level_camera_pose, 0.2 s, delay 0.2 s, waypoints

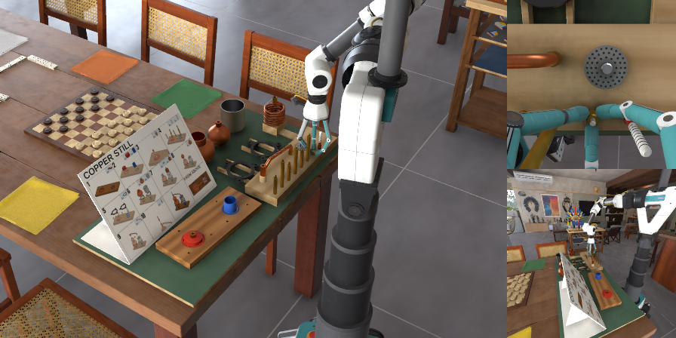R 207 1438 1887, 0 100 -1, 90 0 44, 10, tips 0 -10 199, 10 6 199, -10 6 199. Base. Camera 1496, 0 63 78, 100 0 0
R552860722500600499590500544010t500500500i500500500m500500500 B500500500

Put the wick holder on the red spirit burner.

R552840722501600500590500544000t500504499i495497498m507496497
